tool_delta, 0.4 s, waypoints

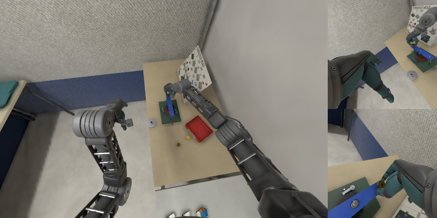R 34 711 487, 0 100 0, -65 0 76, 11, tips 15 27 124, 15 62 126, 6 44 67, -10 40 59. L -182 469 203, 0 100 0, 15 0 -99, 96, tips 15 12 123, 21 -106 124, 4 -106 125, -13 -107 122. Base. Head -9 63. Camera 848, 0 89 46, 100 0 0

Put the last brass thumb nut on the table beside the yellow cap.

R500498477500500500489t501517495i503482494m500500496r500501498 L501500500 B500500500 E500500
